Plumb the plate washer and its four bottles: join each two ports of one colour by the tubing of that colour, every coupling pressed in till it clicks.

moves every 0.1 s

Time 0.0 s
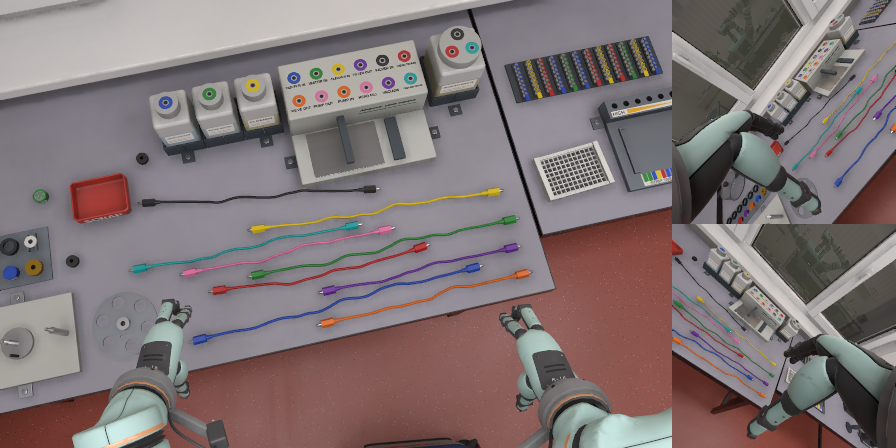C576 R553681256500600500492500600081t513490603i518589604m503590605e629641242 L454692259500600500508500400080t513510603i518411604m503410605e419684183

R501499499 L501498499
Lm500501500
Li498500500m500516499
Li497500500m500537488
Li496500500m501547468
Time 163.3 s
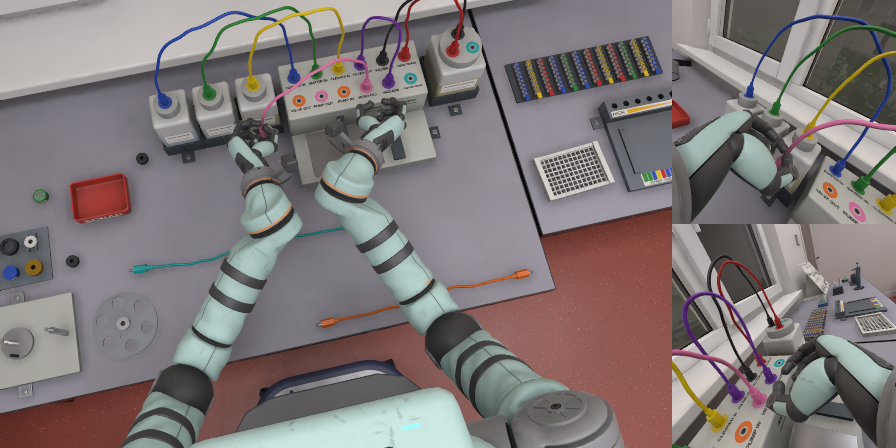C576 R519735364479544587598504522005t515527590i515552592m506536562e547734262 L471734354536544582592497462000t515468590i516454592m506462553e445731245

R503494479e507506488
R502497489
hold
hold
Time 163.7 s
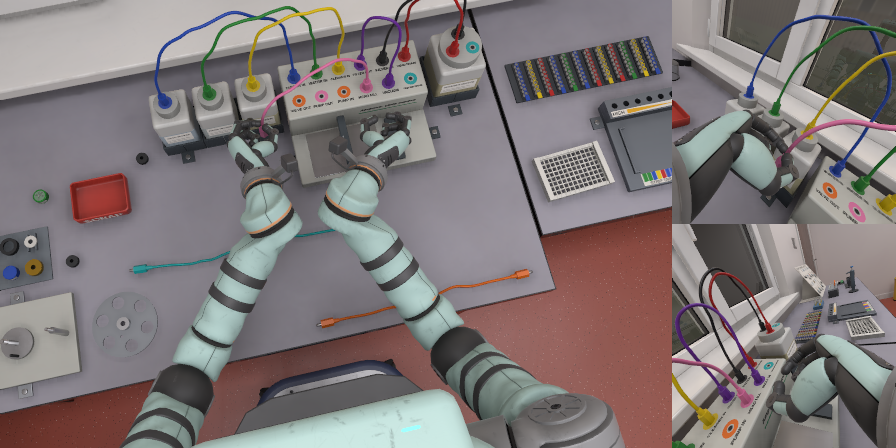C576 R520733358479544587598503522005t515527590i515552592m506536562e549736259 L471734354536544582592497462000t515468590i516454592m506462553e445731245

hold
hold
L499498498 B500499500
L497498498 B500497500
L494499498 B500494500
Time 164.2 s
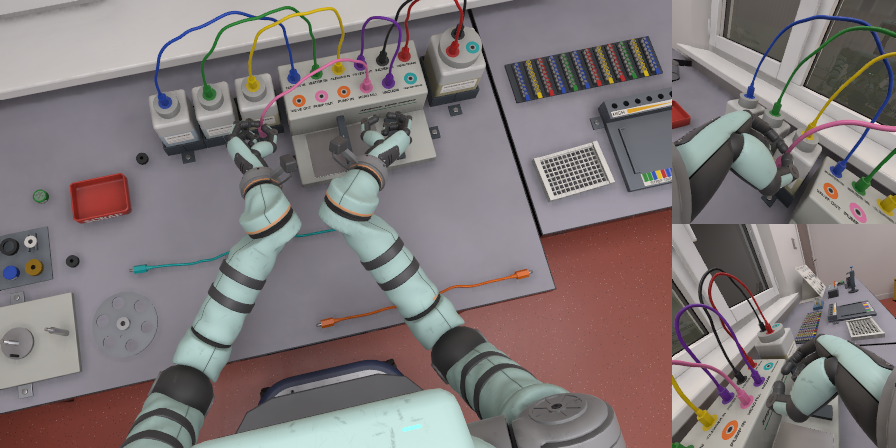C576 R520733358479544587598503522005t515527590i515552592m506536562e549736259 L471734354536544582592496462000t515468590i516454592m506462553e445731245

L493499498 B500492500
L492498497 B500490500
L490498497 B500489500
L488498497 B500487500
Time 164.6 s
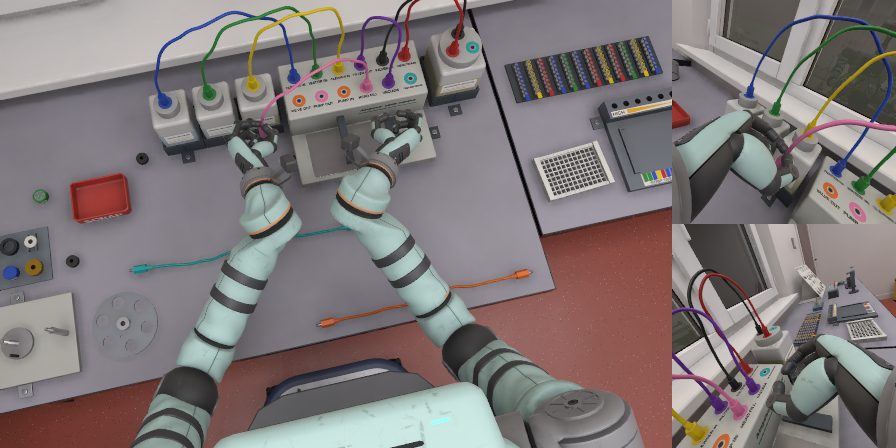C576 R525733359479544587598503522005t515527590i515552592m506536562e553736260 L471734354536544582592497461000t515468590i516454592m506462553e446732244

L486498496 B500486500
L486499496 B500485500
L486499496e487501497 B500485500
L486498496e486500497 B500485500
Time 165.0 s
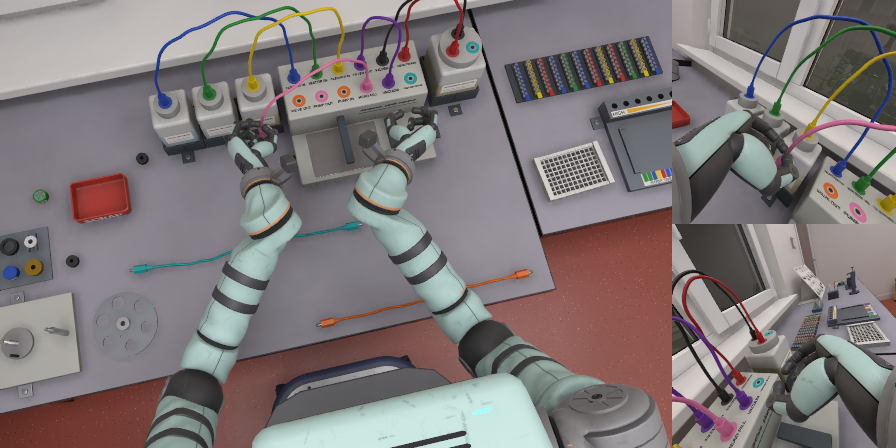C576 R532733361479544587598503522005t515527590i515552592m506536562e560736261 L471734354536544582592497462000t515468590i516454592m506462553e448733243

L486498496 B500485500
L486498496 B500485500
L487499496 B500487500
L489498497 B500488500
